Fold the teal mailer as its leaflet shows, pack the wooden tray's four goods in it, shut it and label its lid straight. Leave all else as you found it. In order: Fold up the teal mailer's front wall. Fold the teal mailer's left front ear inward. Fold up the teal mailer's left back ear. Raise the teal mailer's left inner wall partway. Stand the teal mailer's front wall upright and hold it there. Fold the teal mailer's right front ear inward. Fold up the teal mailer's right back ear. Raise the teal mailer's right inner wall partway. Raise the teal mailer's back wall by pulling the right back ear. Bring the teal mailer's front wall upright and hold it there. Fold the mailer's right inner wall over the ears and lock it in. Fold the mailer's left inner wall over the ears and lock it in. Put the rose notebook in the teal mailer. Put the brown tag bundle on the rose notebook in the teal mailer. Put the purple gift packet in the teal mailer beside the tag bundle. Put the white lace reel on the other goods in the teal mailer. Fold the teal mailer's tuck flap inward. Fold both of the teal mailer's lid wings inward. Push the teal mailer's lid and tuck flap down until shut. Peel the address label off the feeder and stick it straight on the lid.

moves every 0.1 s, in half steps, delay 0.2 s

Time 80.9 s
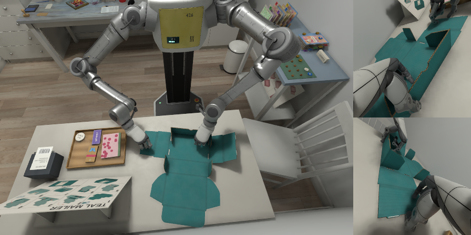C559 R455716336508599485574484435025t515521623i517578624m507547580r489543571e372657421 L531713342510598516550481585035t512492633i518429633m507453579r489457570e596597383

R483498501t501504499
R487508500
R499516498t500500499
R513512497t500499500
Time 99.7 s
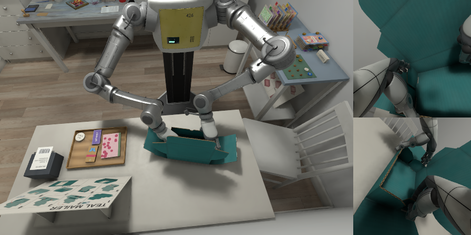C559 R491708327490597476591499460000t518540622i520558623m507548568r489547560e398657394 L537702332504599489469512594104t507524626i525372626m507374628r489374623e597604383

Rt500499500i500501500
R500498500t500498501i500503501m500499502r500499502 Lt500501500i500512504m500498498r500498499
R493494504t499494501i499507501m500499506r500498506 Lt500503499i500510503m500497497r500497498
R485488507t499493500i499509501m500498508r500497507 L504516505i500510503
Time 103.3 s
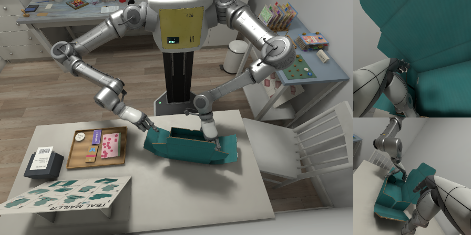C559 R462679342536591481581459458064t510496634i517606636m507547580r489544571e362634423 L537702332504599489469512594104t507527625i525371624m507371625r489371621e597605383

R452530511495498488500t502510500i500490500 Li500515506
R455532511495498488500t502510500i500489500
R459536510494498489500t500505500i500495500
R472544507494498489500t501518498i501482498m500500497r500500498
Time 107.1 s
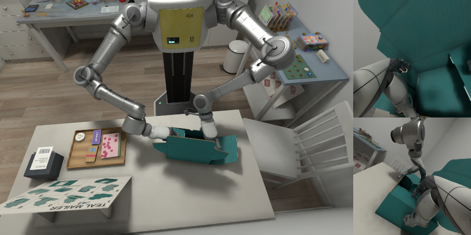C559 R494701336537593495592462486035t513516634i516586635m507547580r489544571e388652399 L537702332504599489469512594104t507527625i525372625m507371625r489371621e597605383

R506510501505500537500t500507499i500495500r500500498
R504508499504500530500t500507500i500495500r500500498
R502508499502500522500t500506500i501494500m500500499
R499506498503500516500t500506500 Li500513505
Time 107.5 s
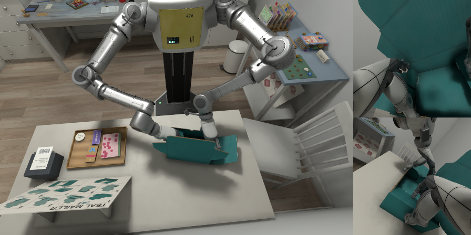C559 R494704336511599498598489486027t514521633i516581635m507547577r489544569e393644391 L537702332504599489469512594104t507527625i525372625m507371625r489371621e597605383

R497506500502502512500t500507499i501494499
R497504500500502510500t499507499i500493499
R496504501500500510500t499506499
R497504500503500513500t499505499
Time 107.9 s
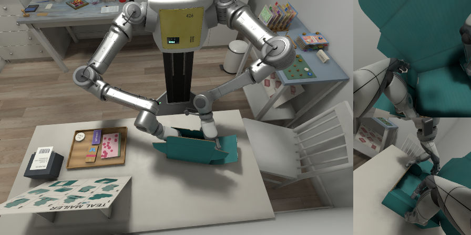C559 R493705336500600499599500485022t514524634i517579635m507547577r489544568e397641387 L537702332504599489469512594104t507527625i525372625m507371625r489371621e597605383

R497504500504500517500t499504499i501493499 Li500512505
R499504498502500522500t499503500i501493499
R500504500502500522500t498503500
R500502500502500522500t498502500i500493499
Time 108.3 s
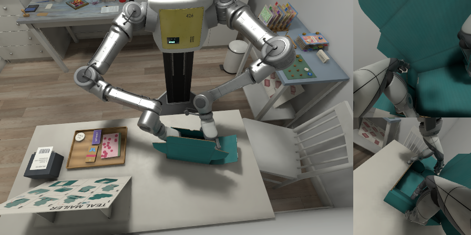C559 R492706336489599502598511485018t515528633i517577635m507547577r489544568e399640385 L537702332504599489469512594104t507527625i525372625m507371625r489371621e597605383

R500502500502500519500t498502499
R498502501502500512500t500504499 Li500511504
Rt500504499i500494499
Rt500503500
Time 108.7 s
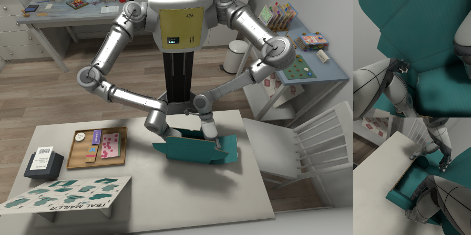C559 R491706336475597503596525485014t515530633i517574635m507547577r489544568e405637381 L537702332504599489469512594104t507527625i525372625m507371625r489371621e597605383

R500498500t500502500
Rt500502500i501494499
Rt500502500
Rt500504499i501493499
Rt500505499i501491499m500500499 Li500511505
Rt500507498i501490498r500501499
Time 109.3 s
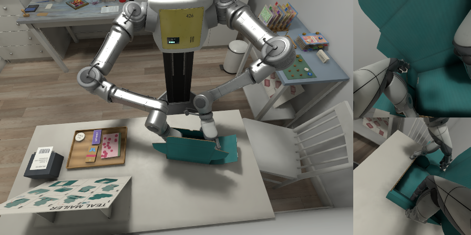C559 R491706336475597503596526485012t515531633i517573635m507547577r489544568e406637380 L537702332504599489469512594104t507527625i525372624m507371625r489371621e597605383

Rt500508498i501489497m500500499
Rt500510497i501490497m500500499 Lt500501500i500511505
Rt500511497i501490497r500500499
Rt500512497i501489497m500500499
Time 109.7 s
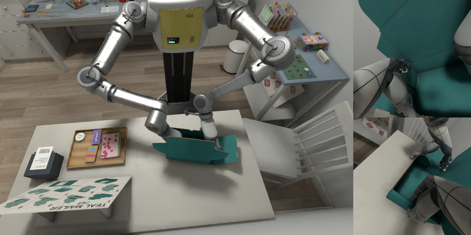C559 R491706336475597503596525485009t516533633i517569634m507547576r489544567e406637380 L537702332504599489469512594104t507527625i525372625m507371625r489371621e597605383

Rt500513497i501488497r500500499 Lt500501500i500507503r500501500
Rt500514496i502487496m500500499r500500499 Lt500496502i500505502m500501500r500505503
R501500502499500498500t501516496i503485496 Lt499495502r500506504
R498500501499500486500t501517495i503484495m500500499r500500499 Lt499496502i500506503r500504503
R494498502497500471500t501518494i502484495 Lt499496501
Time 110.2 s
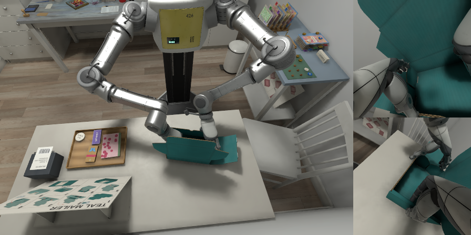C559 R491706336475597503596525485008t516534633i517569634m507547574r489544566e406637380 L537702332504599490469511595104t507527626i525370623m507372625r489374623e597605383

R490500503496500464500t501520493i502483494e451520535 L503512503506500501500t499496502
R490500503495500465500t501521493i502482494m500501499r500501499e456520534 Lt499497501
R494502502497500477500t501521493i503481493 Lt499497501
Rt501521493i504480493 Lt499497501
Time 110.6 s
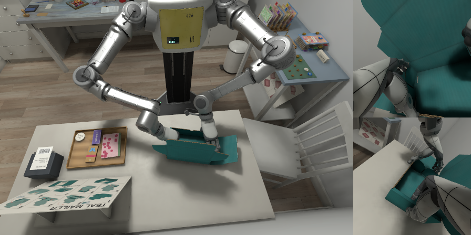C559 R490706336495600500599505485005t516536633i517567634m507547573r489544565e398639385 L537702332504599491469510595104t507525627i525368622m507372625r489376625e597605383

R503502500t501521492i504477491m500500499r500500499 Lt499497501
Rt501522492i504476491 Lt499497501m500501501
Rt501523491i503476490 Lt499497501
Rt501524490i504475489m500500499r500500499 Lt499497502r500501501
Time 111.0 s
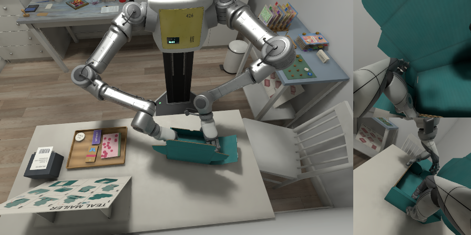C559 R490706336502600499599498485004t516537633i518567635m507548571r489545564e394641388 L537702332504599490469510595104t507525626i525368622m506372625r489376625e597605383

Rt501526490i504474489 Lt499497502
Rt501526489i505473488 Lt499498501
Rt502527489i501472487m500500499 Lt499496501
Rt502529487i495472486r500501499 Lt499496502i499509505
Rt503531487 Lt499496502
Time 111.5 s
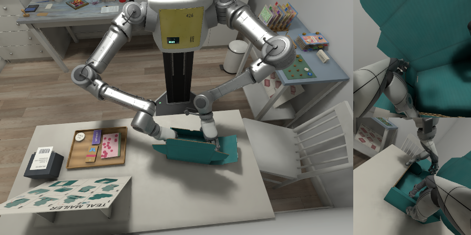C559 R490706336502600499599498485004t516536633i524565635m507548571r489545563e394641388 L537702332504599491470510595104t507526627i525368622m506373625r489377626e597605383

Rt504532486i505472487m500501499 Lt499496502
Rt504533485i504471486r500500499 Lt499495502
Rt504534484i504470485 Lt499496501
Rt504535483m500500499 Lt499497501
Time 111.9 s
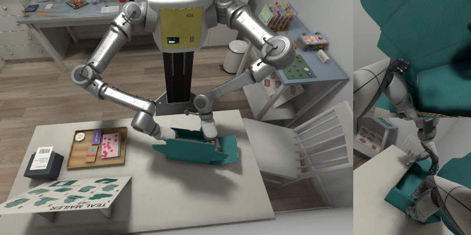C559 R490705336502600499599498485004t516536633i518565634m507548569r489546562e394641388 L537702332504599491470510595104t507525627i525367623m506373625r489377626e597605383

Rt504536482i506469484 Lt499496501
Rt504536483i505468484r500500499 Lt499498501
Rt504535483 Lt499499500i499508503
Rt504535483 Li500507503
Rt504536482 Lt499500500
Rt504536482
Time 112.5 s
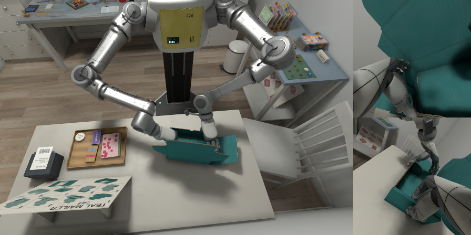C559 R490705336502600499599498485004t516536633i518565634m507549568r489546560e394641388 L537702332504599490470511595104t507525626i525368623m506373625r489377626e597605383

Rt504532485i505471486m500500499r499501500 Lt499501500i499506504m500499500
R501502502t503525490i503478491 Lt500497501i499508504
R501498502500500503500t502517494i502486495 Lt499495502i499510505m500501500
R504500499501500514500t501513496i501490497 Lt499495502
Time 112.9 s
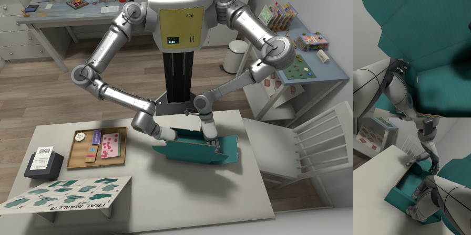C559 R490705336502600499599498485004t516536633i518565634m507549568r489546560e394641388 L537703332504599490470510595104t507526626i526367622m506372625r489377626e597605383

R507504499504500527500t501510497i500492498 L503510503t499496502m501502501
R510506500505502535500t501509498i500494499 Lt499496502
R507506499504502536500t501508498i500497499 Lt499496501
R503506500502502524500t501508498i500499500 Lt499496501
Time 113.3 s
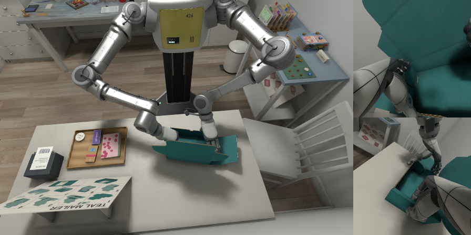C559 R490705336493600501599507486006t516535634i517565634m507548567r488547560e398639385 L537703332504599490469511595104t507525627i525367622m506373625r489377626e597605383

Rt501508498 Lt499496502
Rt501507498i499500500m500500501 Lt499497501
Ri500499500r501499501 Lt499498501r500501500
Ri500499500m500500502 Lt499496501
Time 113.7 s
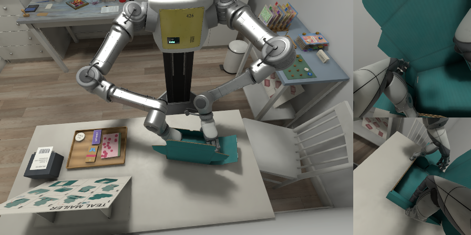C559 R491706336476597503596524485008t516533634i517566634m507548567r488547560e405636381 L537703332504599490469511595104t507525627i526368622m506373626r489377626e597605383

Rt501506498r500499502 Lt499497501
Rt501510497i500495499m500499502 Lt499498501m500500499
Rt502522492i502483494m499499502r500499502 Lt499500500i499508504m500499499
Rt504535484i505471487
Rt505539481i507467484m500501499r500500499 Lt499498501m500500501
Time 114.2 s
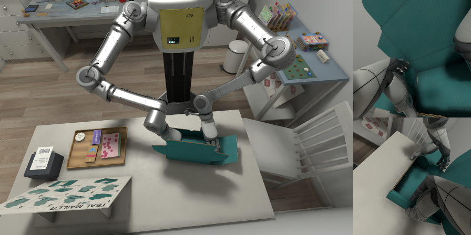C559 R491706336476597503596524485007t516534634i517567635m507548570r489546562e405636381 L537703332504599490470511595104t507525627i526368622m506373626r489378626e597605383

Rt505538481r500501498 Lt499497501m500501501
Rt505538482m500501498 Lt499498501
R500502500502498499500t504538481r500501499 Lt499497501i499509505
R498502501499498486500t505537482i506471486r500501499 Lt499497501
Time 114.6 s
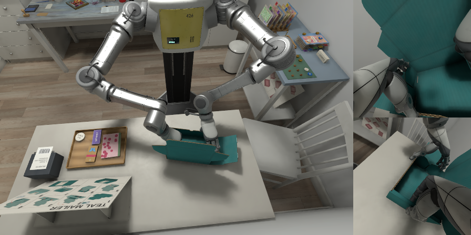C559 R490706336477597503596524485004t516536633i517565634m507548569r489546562e404636381 L537703332504599490470511595104t507525626i525367622m506373626r489378626e597605383

R497500503496500473500t504535482i505474487
R493500504496500467500t503534483 Lt499499500i500508504
R493500504496500467500t503533483 Lt499501500
R497502503498500478500t503531484i505471485m500500499 Lt499501499i500507504m501500500
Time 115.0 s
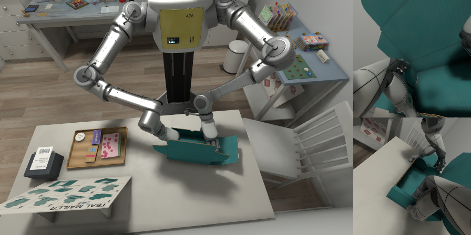C559 R490706336489599501598511485000t517542632i518561633m507548568r489547560e400638384 L537703332504599490470511595104t507524627i525367622m506373626r489378626e597605383

Rt503531484 Lt499501499
Rt503530484i506470484 Lt500498500i500508504
Rt503530484 Lm500501500
Rt503530484 Lt500499501
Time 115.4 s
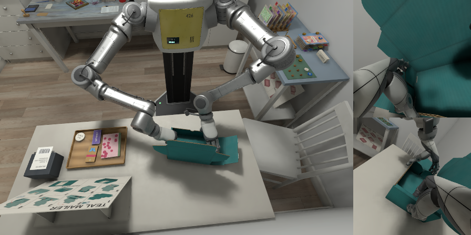C559 R489706336501600500599498485000t517543631i518561634m507549567r489547560e394641389 L537703332504599490469511595104t507526626i525366622m506372626r489378626e597605383

Rt502530484i506470484 Lm500501501r500500501
Rt502530484 Lt500501500
Rt502530484
Rt502528487i505473486
R503502503498500501500t501522490i504478490
R503502503500500503500t500518492i503482492
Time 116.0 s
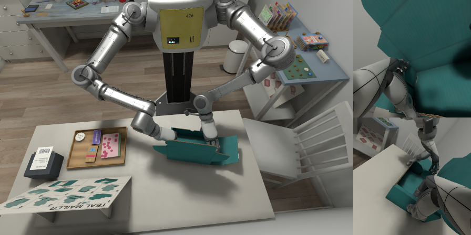C559 R489706336501600500599498485000t517543631i518561634m507549567r489547560e394641389 L537703332504599490469511595104t507526626i525366622m506372626r489378627e597605383

R504508502t500516494i503484494
R503514500t499513495i502486495
R501520502t499512496i502488496
R501526502t499512496i502489496
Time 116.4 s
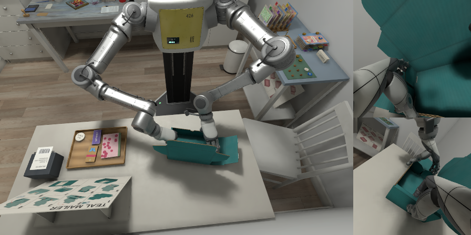C559 R490706336500600499599500485000t517542632i518562634m507548567r489547560e395641388 L537703332504599490469511595104t507526626i525367622m506372626r489378627e597605383

R500532503t500511497
R497536503t500511496
R497534503t501512496i501492497
Rt501512496
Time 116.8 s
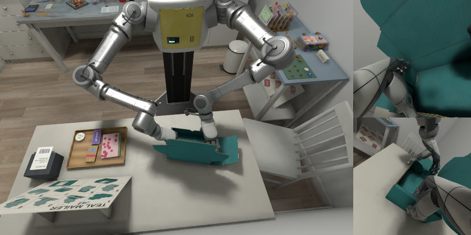C559 R490707335501600499599499485000t517539633i518560633m507549564r489547560e395642388 L537703332504599490469510595104t507526626i525367622m506373626r489378627e597605383

Rt501512496
R495530504t501512496
Rt501512497i501494498
Rt501512497
Rt501512497
R495524504t501512496 L501504502504500499500
R495520504t501512496 L501500502503500497500
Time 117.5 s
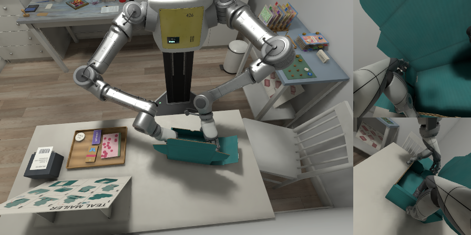C559 R490708335500600498599499486000t517538633i518559633m507549563r489547560e396643388 L537703332504599490469511595104t507526626i525367622m506373626r489378627e597605383

Rt501512496 L502488506i499507504
Rt501512496 L503474510e505472503
Rt501512496 L507456512t500501499i500499499m500498498r500492494e508460506
R495520504t501512496 L510446510501502502500t500500499i500501501m500502502r500503501e515454511
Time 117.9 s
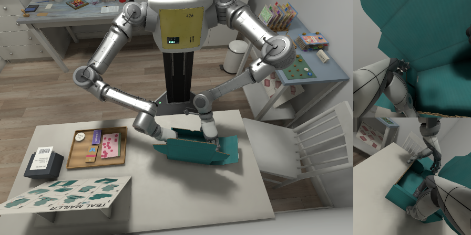C559 R490708335500600498599500486000t517538633i518559633m507549563r489547560e396642388 L537701333505599491469511595104t507526626i525373626m506373627r489378627e597604383

Rt501512496 L517444504500508500500t501496500i500505503m500506504r500508505
Rt501512496 L520448499498516501500t501493502i500509506m500510506r500512507
Rt501512496 L522464498497526503500t501491504i500510507m500511506r500511504
Rt501512496 L522482498495532504500t501490506i500511506m500511505r500511501
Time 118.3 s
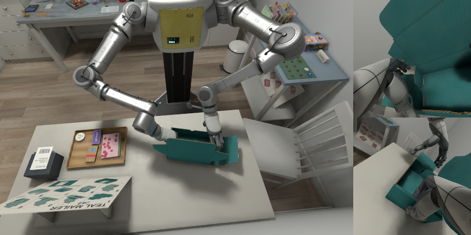C559 R490708335500600498599499486000t517538633i518559633m507549563r489547560e395642388 L540690334505599490473511596104t507522627i525377628m506376629r489382629e601595386

Rt501512496m500500504 L522492498495536504500t501490505i500512504m500511503r500504500
Rt501512496 L522492498495536504500t500497501i500507502m500510501r500504500e554500534
Rt501512496 L522492498495536507500m500503501e553500536
Rt501512496 L522492498495536507500t500499500i500504500m500503500
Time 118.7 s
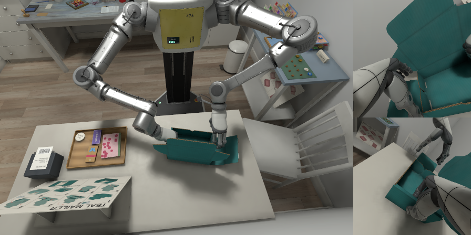C559 R490708335500600498599499486000t517538633i518559633m507549563r489547560e395642388 L544686333500599486497514599104t509511632i525391635m506391635r489392631e613592392

Rt501512496 L523494497495536504500t501495502
Rt501512496 L523492497495536504500t501492502m500502500
Rt501512496 L522492498494534505500t500497501i500502501m500502501
Rt501512496 L522492498495534507500t500487503i500508501m500504500
